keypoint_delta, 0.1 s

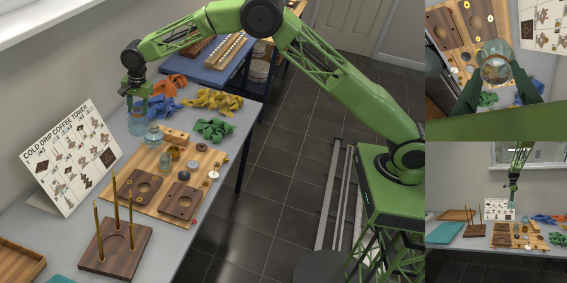R -202 856 1207, 0 100 0, -95 0 31, 51. Base. Camera 1189, 7 63 78, 99 -10 0

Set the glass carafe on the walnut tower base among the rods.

R496477443493500509508500489 B500500500
